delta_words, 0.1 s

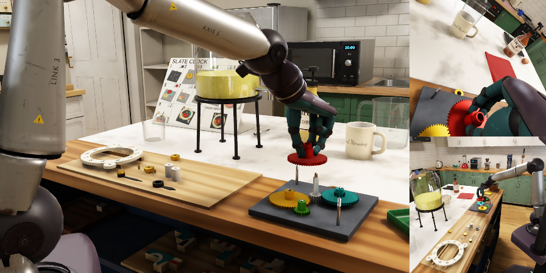R 201 233 776, 4 100 3, 85 -5 52, 15, tips 15 31 124, 24 61 126, 6 60 125, -10 43 56, -22 42 51. Base. Camera 359, -1 25 97, 100 3 0

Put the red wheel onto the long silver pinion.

R right 15 down 9 near 16 cw 2 close 15t501511497i499493498m500496498r500500500l500500500 B500500500
